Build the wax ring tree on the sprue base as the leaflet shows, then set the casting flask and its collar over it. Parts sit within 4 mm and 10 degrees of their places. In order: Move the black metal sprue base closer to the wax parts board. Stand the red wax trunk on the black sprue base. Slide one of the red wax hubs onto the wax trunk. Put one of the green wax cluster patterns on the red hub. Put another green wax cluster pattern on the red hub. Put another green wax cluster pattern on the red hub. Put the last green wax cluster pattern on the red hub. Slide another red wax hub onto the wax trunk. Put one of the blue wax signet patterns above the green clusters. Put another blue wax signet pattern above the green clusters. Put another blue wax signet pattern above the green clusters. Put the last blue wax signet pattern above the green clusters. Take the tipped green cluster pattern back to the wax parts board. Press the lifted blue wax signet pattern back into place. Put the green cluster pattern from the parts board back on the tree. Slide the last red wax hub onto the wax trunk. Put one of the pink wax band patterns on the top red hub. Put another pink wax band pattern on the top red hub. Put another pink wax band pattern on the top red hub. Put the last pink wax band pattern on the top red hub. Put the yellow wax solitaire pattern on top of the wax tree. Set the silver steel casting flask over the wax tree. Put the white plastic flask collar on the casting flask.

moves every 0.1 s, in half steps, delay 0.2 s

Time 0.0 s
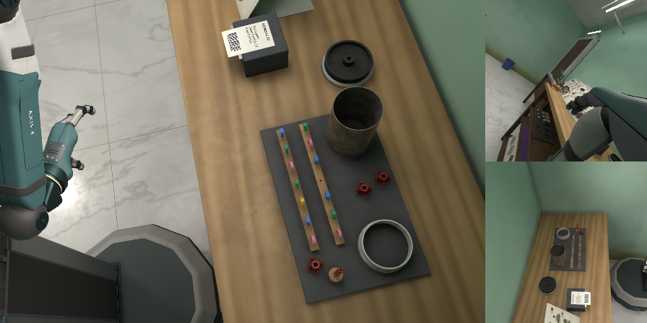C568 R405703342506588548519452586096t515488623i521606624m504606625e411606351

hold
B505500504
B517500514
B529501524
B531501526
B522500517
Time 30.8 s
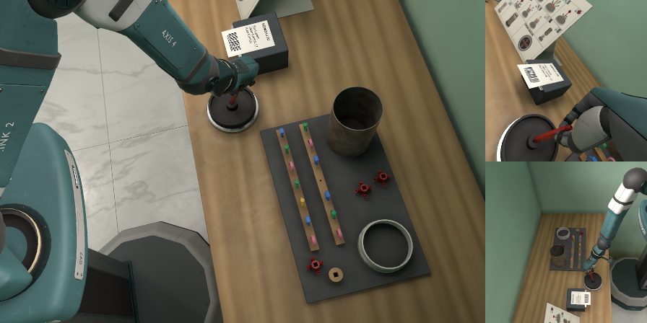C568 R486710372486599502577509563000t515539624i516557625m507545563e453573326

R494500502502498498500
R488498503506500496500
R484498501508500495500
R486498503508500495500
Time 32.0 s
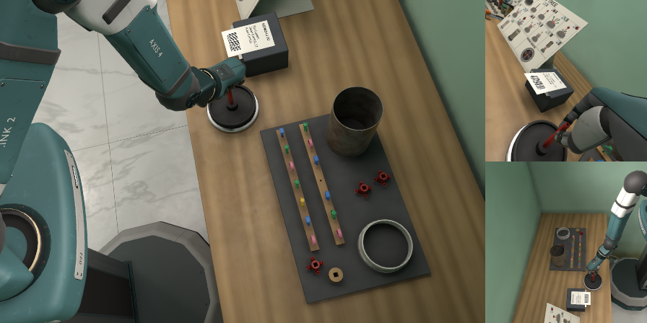C568 R481711373493599515577496564000t515539624i516557625m507545563e452575329

R500508500
R500506500
R500504500
Rt502508497i501491497
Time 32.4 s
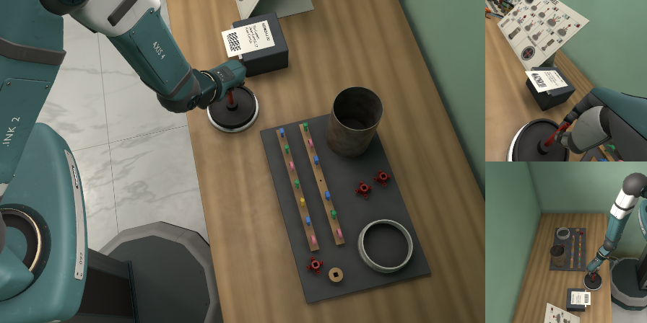C568 R481713373493599515577496564000t515539624i516557625m507545563e453577329

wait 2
Rt501504499i501496499
Rt499500500i500501500
Rt500498500i500502500
Rt500496500i500504500
Rt500490500i499508500m500500502
R500498500t500490500i499509500m500497504
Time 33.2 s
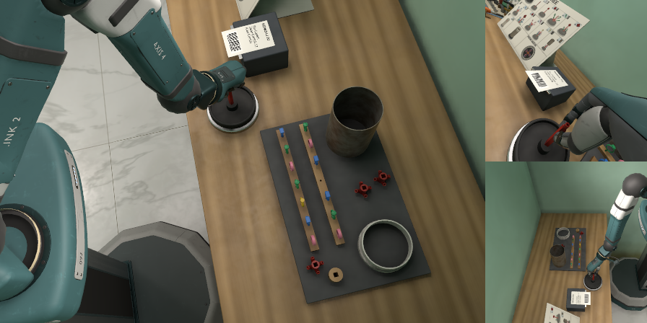C568 R481713373493599515577496564001t515536624i516560625m507545563e453577330

Ri499506500m500499507
Rt500496501m500500504
Rm500500503
Rm499500502
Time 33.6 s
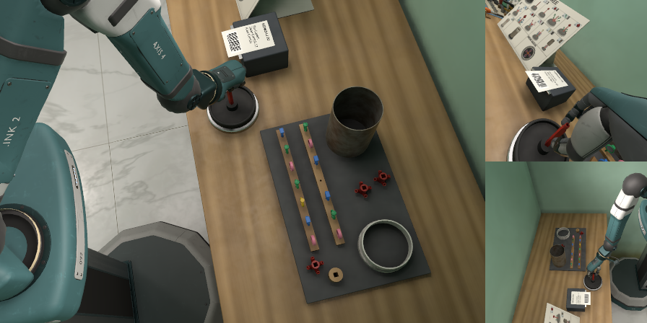C568 R481713373493599515577496564013t515527624i515567625m507543569e453577329

R500498500
R500496500m500500502
R500494500m500500502
R500488498m500500502
R500480498m500500502
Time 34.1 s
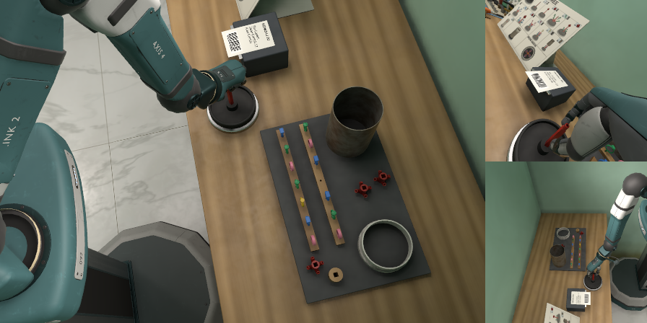C568 R481712373493599515577496564014t515526625i515568625m506543571e452576329

R500474500m500500502
R504470494500502500500
R511466483500504500500m500501502
R527468462500508498500
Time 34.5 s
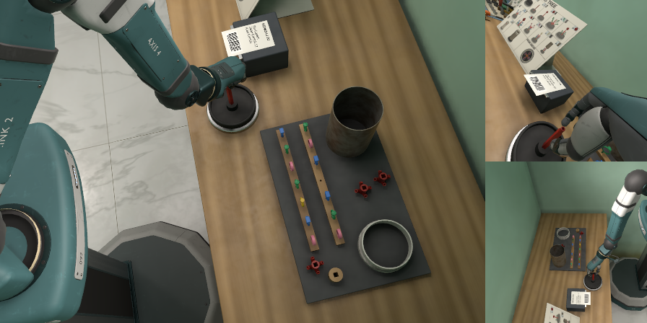C568 R481708373493599515577496564014t515526625i515568625m506543573e451572326

R545476439498514496500
R562486424496516496500
R570496421494514494500
R574504421493512491500
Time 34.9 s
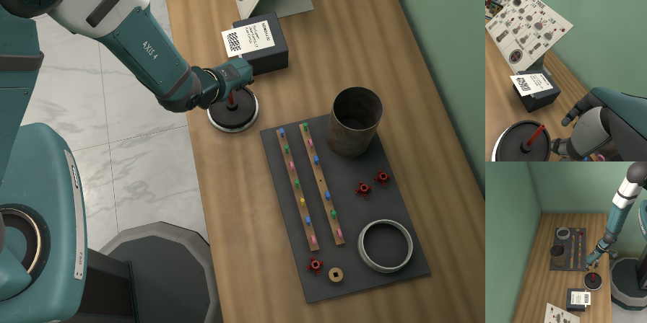C568 R490702362497599515582494557014t515526625i515568625m506544574e453567318

R578510421491510489500
R580514426489506487500
R583518430487502487500
R585522434485500489500
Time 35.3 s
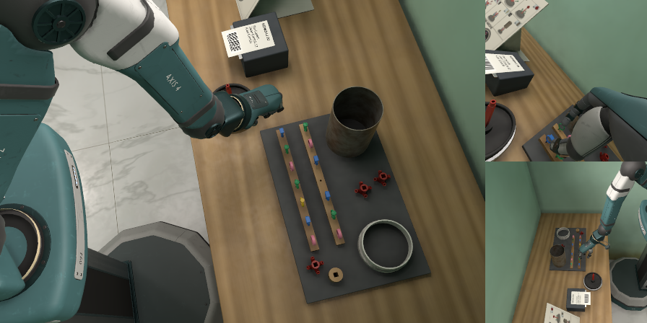C568 R506703346505600508586491551014t515526625i515568625m506544574e462569310

R587524436483498487500
R589524440481494487500
R588526444479492486500
R590528450479488486500
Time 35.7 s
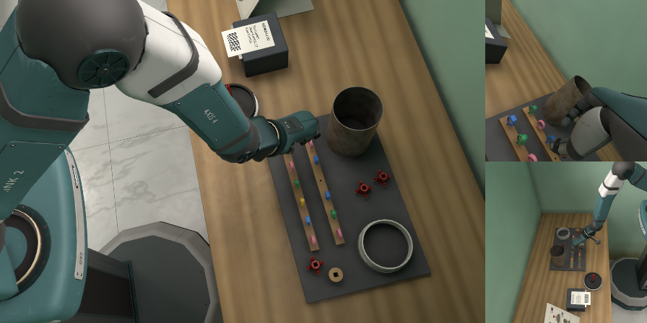C568 R523708334513599498584490553014t515526625i515567625m506544574e471575304

R595528459477486486500
R596528471477482486500
R597528485475480486500
R588526502479478488500
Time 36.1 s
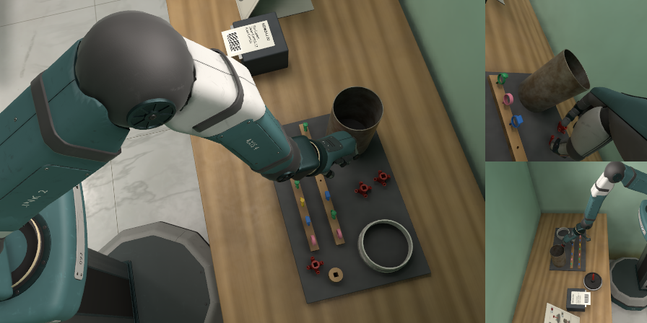C568 R543714325523596484578492562014t515526625i515568625m506544574e479585300

R575524516483480489500
R553524518489486491500
R527524514494492496500
R511516509496496498500
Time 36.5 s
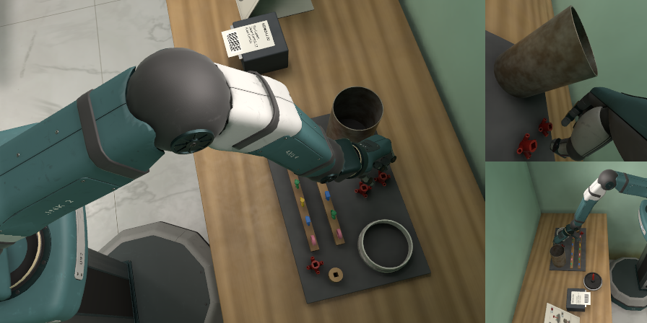C568 R562720326534590473567496574014t515526625i515568625m506544574e485596301

hold
R498502502
hold
hold
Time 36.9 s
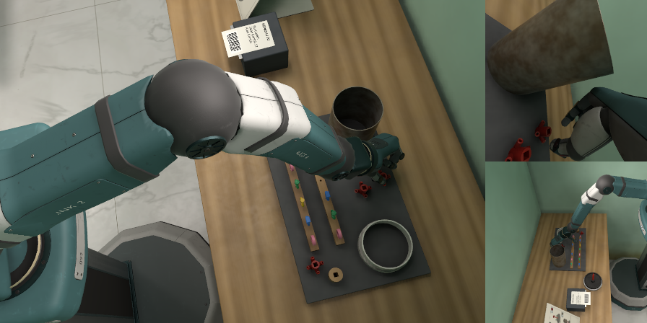C568 R564722327536589473565497576014t515526625i515568625m506544574e485599301

Rt500503500i502497501m499499501
R500500500500500500500m499501503
Ri502497500m499501503
Ri502498500m500501503
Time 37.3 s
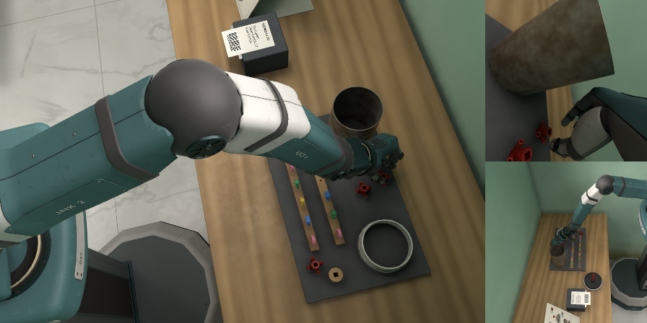C568 R564722327536589473565497576011t515528625i517566626m506543575e485599302

Rm500501503
Rm500501503
Ri501499500m500501503
Ri501499500m500501503
Ri501500500m500501503
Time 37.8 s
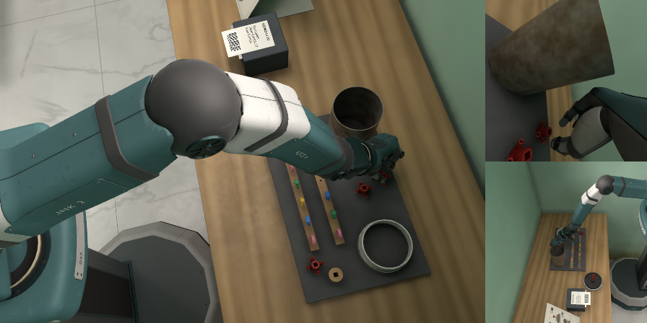C568 R564722327536589473565497576010t515529625i519564626m506545580e485599302

Ri501500500m500502503
Ri501500500m500502503
Ri501500500m500502503
Rm500502503
R500508502502502500500m500502503
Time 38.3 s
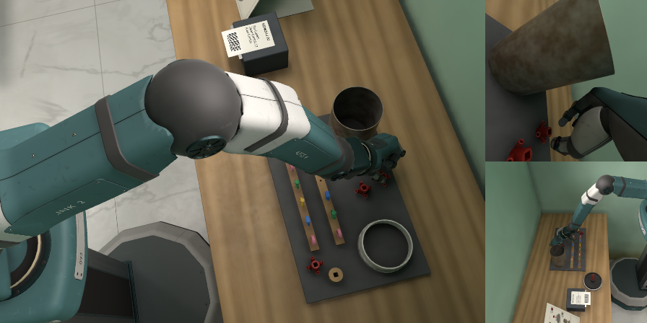C568 R564722327536589473565497576011t515529625i520564626m506547584e485599302

R500518502502502502500m500502503
R500524502m500502503
R500528500m500502503
R500524500m499502503
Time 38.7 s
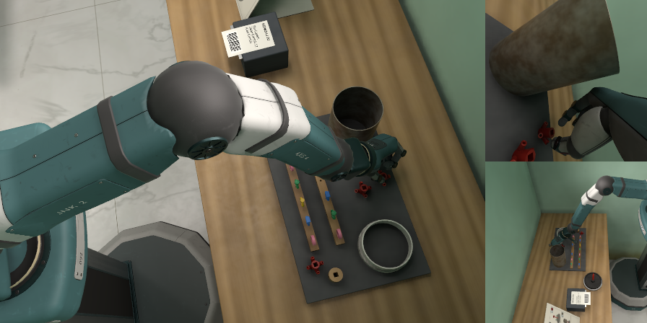C568 R564725327535590473566497575012t515529625i521563626m506549588e486602302

R500516500m499502503
R500506500502504502500m500502503
R500502500504506506500m500503503
R502500498505508508500m501503503
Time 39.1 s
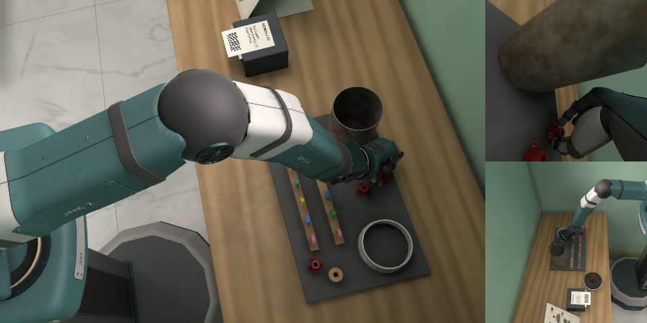C568 R564729327534590473566497575013t515529625i521563626m505552592e487605302

R502500498505508508500m501503503
R502498500504506506500m500503503
R502498500502504504500m500503503
Rm500503503
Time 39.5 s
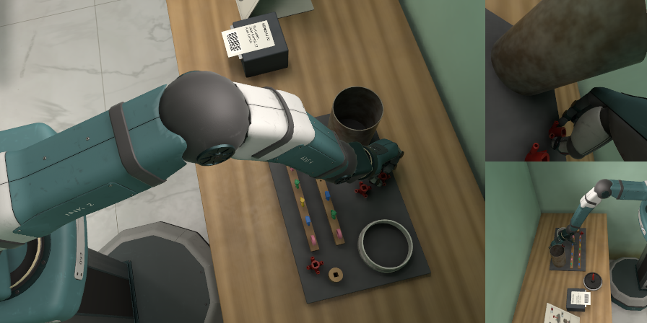C568 R564729327528593475571498571015t515529625i521564626m506555595e487605302

hold
Rm500501502
hold
Ri501497500m500500502
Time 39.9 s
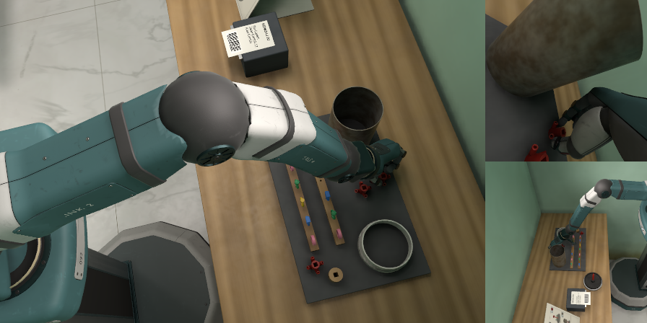C568 R564729327526593475571499570017t515529625i521564626m505558599e487605302

hold
Rm500500502
Ri500497500
Ri500497500m500501502
hold
Ri500496499m500501502
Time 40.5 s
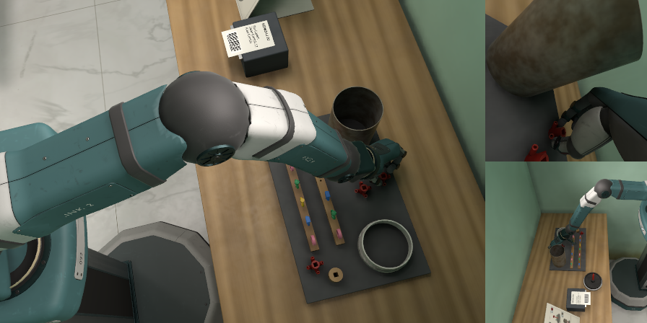C568 R564729327526593475571499570015t515529625i522560626m505558601e487605302

Ri499496499
Ri499496499m499500502
Rt500500499i499496499
Ri500496499m499500502
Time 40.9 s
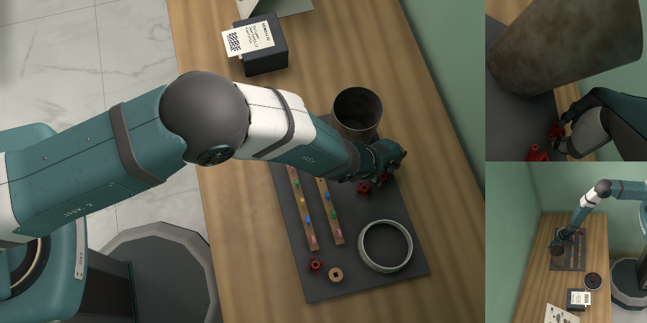C568 R564729327526593475571499570014t515528625i521557625m505559603e487605302

Ri500495499m500501502
Ri501495498
Rt501504500i500494498m500501502
R500498500i500494498
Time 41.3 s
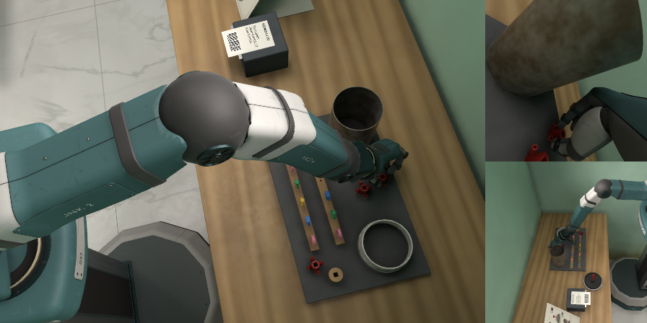C568 R564729327526593475571499570015t515527624i521554625m505560606e487605302

R500496500
R500488500
R498482500
R498478500
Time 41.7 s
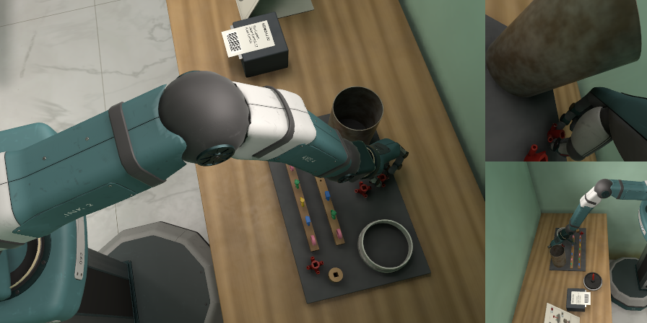C568 R564729327526593475571499570015t515526625i522553625m505560607e487604302

R500480500
hold
hold
R500500498
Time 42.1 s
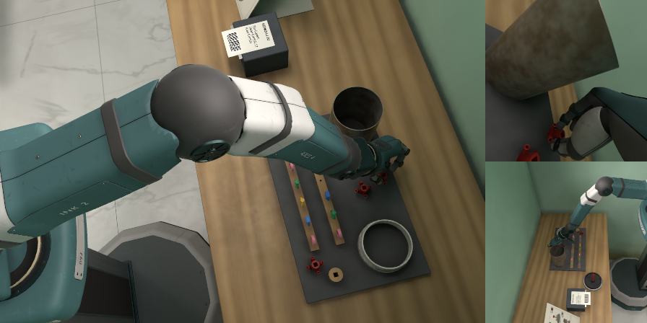C568 R564724327526593475571499570015t515526625i522553625m505560608e486601301

hold
hold
hold
R484490493
R467478486498498498500
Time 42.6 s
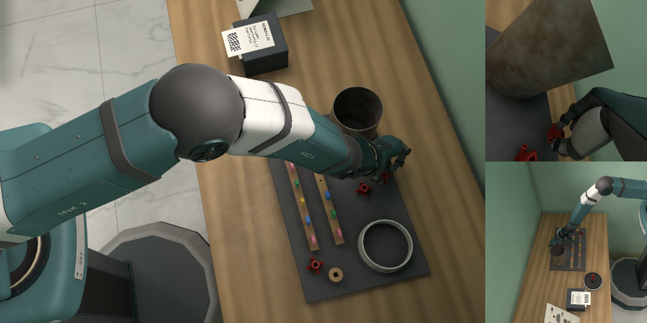C568 R564724327526593475571499570015t515526625i522553625m505560608e486601301

R445460478496494496500
R426448476492490493500
R412442492492486493500
R407444511492482495500
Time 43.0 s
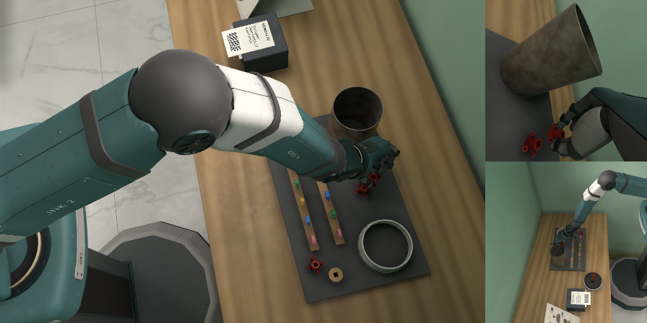C568 R553716323530591473568499573015t515526625i522553625m505560608e482589300

R407452531494480496500
R408458545494478496500
R410464556494474496500
R409466564496474496500
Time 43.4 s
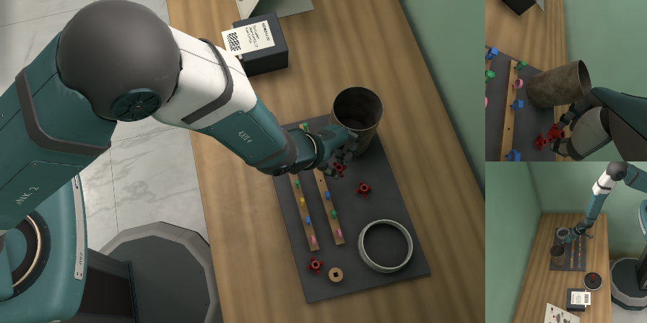C568 R531704329539588475555499584015t515526625i522553625m504560608e472575303

R411470568496472496500
R415474572498472496500
R416478574498472498500
R416480576498470498500
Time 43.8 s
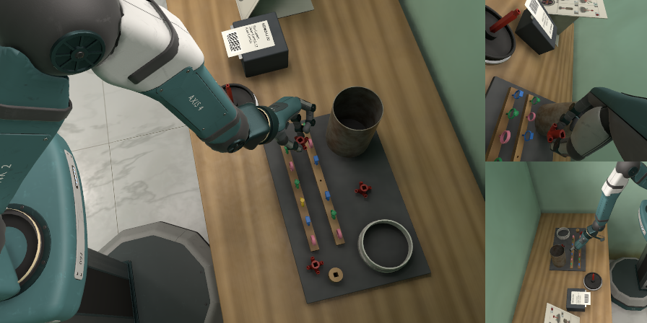C568 R515699341546587481539499592015t515526625i522553625m504560608e461567309

R416484580498470496500
R416488582500470496500
R418494582500470496500
R422502583502472496500
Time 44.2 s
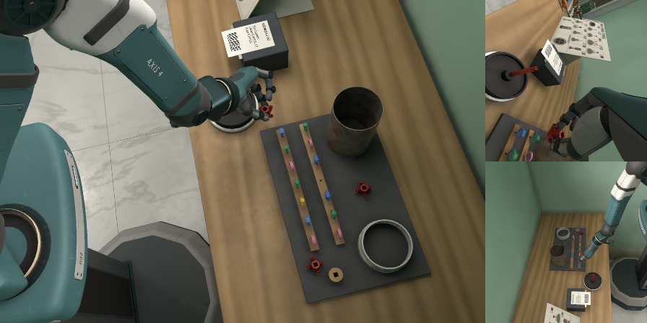C568 R497695357552585491518500598015t515526625i522553625m504560608e451564316

R432512575502476496500
R445518564502480498500
R465520544502486498500
R480520525
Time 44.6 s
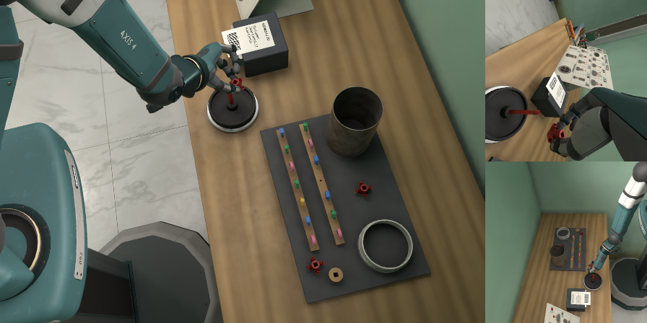C568 R484697373555583501500499600015t515526625i522553625m504560608e445566325

R489514511
hold
hold
R498498502500500500500
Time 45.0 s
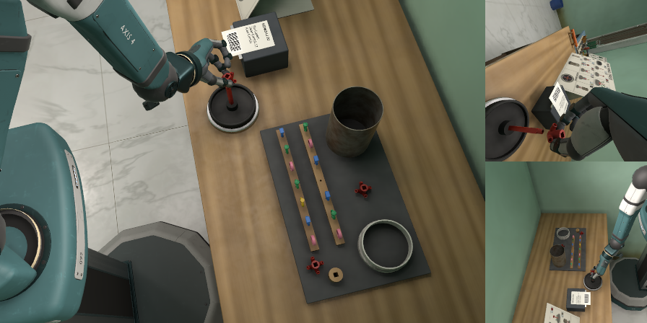C568 R481700376555583503497498600015t515526625i522553625m504560608e445569328

R498500502
R494504500498498500500
R490508499498496500500
R490510499498496498500
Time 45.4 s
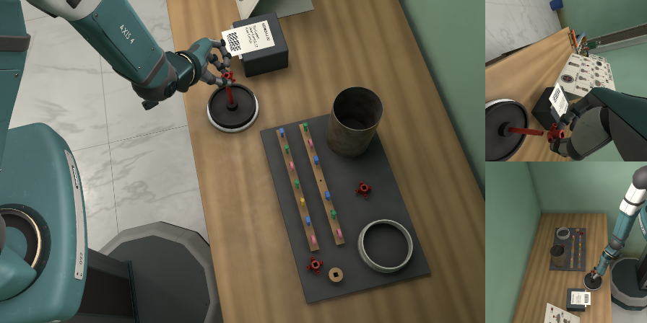C568 R480700376555583503496499600015t515526625i522553625m504560608e444569328

R492510499498496498500
R496510500498498500500
hold
R502504500
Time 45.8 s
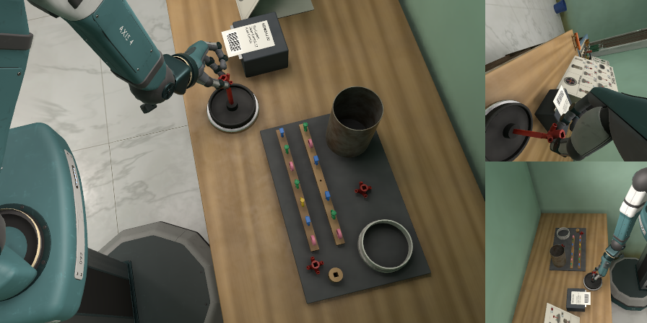C568 R479702376556583504494500600015t515526625i522553625m504560608e444570330

hold
R504502498
R504502498
R504502500500504504500
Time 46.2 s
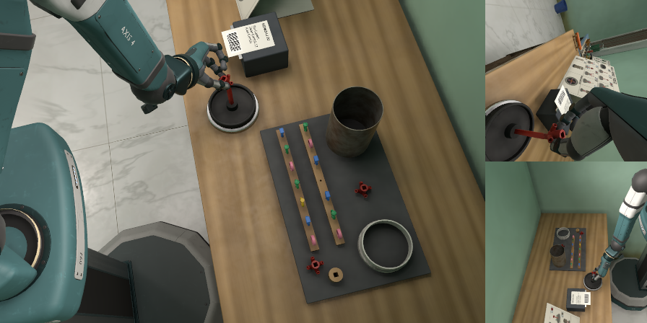C568 R479703376556583503494500600015t515526625i522553625m504560608e445571330

R506502500501508508500i499500499m500501502
R506502500503512512500t502506499i499501500
R506502500503516518500t503507499
R506502500500522522500t503507499i499497499m500501502
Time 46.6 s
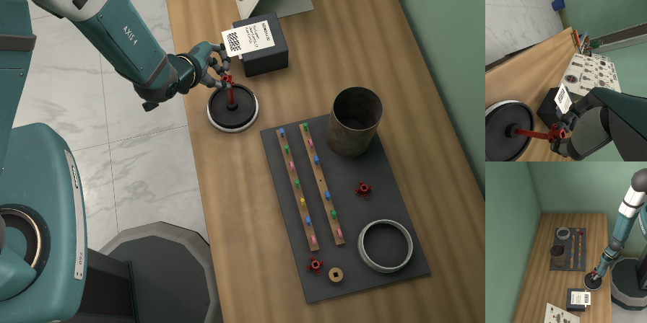C568 R480703376552586501500499600015t514527625i521554625m504561609e445571329

R508502501500524526500i499494498
R510502501500526526500t502504499i499494498
R510502501500524524500
R506502500499514514500
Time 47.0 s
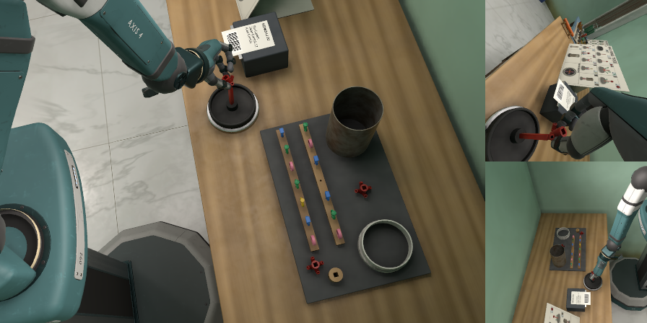C568 R481704376533594493519501598014t515529625i521555625m504562611e446569328

R502504502
hold
hold
hold
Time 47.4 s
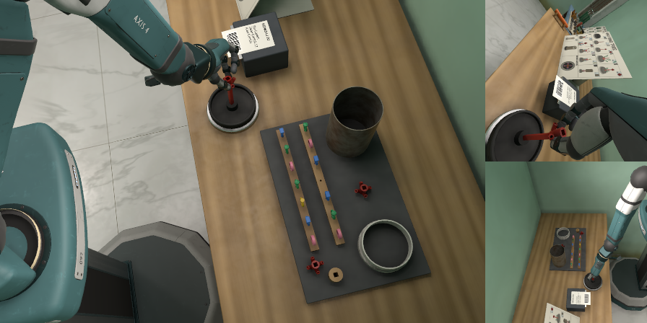C568 R482704376528595491523502597015t516528625i520555625m504562611e446569328

R494502496509496489500
R490504493518490477500
R488504493522488472500
R488506493520488473500
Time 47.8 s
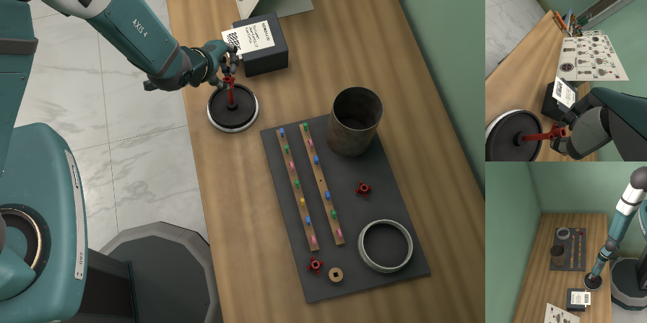C568 R481705376536593498520494598015t516528625i520555625m504562611e447571329

R494508496513494483500
R498508500
R500508500
R502508500
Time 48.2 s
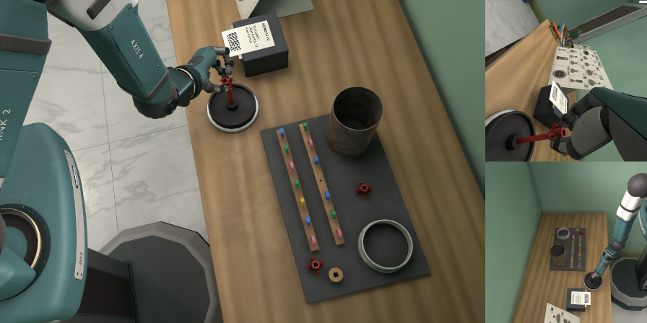C568 R480706375547588509513482598015t516528625i520555625m504562611e448575332

R504508500500500498500
R508510501500500496500
R506522498500498496500
R502532500500498496500
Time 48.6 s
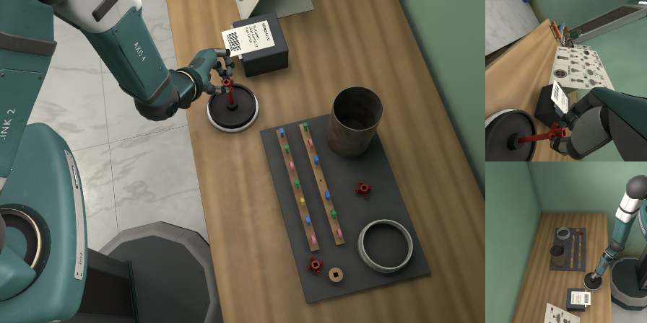C568 R481707375548587510513482598015t516528625i520555625m504562611e449577333

R500540500500496494500
R498542500500496494500
R498544500500496494500
R498542500502496494500
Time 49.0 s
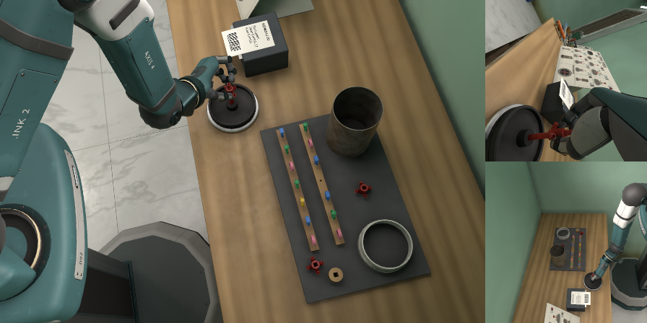C568 R481715375551585511510482598015t516528625i520555625m504562611e452586337

R500536500502498494500
R500526500500498496500
R500512500
R500504500
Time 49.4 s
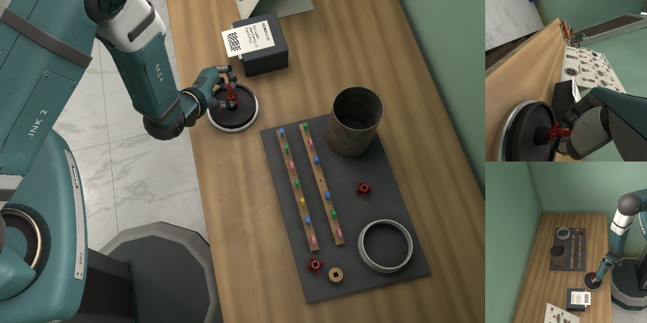C568 R481723375554583512507481598015t516528625i520555625m504562611e454594340

hold
hold
Rt500496500i500503500m500501502
Rt500494500i499503500
